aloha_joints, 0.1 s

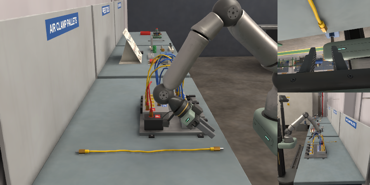R joints -14 42 1 104 18 83 14, 363 157 75, -78 13 -62, -16 -99 0, 32. Torso joints 485. Base. Camera 587 1189 552, 3 -95 -30, -100 -3 -2
[-0.242, 0.733, 0.016, 1.823, 0.318, 1.449, 0.240, 0.29, 0.485, 0.000, 0.000, 0.000]

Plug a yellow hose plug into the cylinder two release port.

[-0.240, 0.740, 0.020, 1.820, 0.316, 1.449, 0.229, 0.26, 0.485, 0.000, 0.000, 0.000]
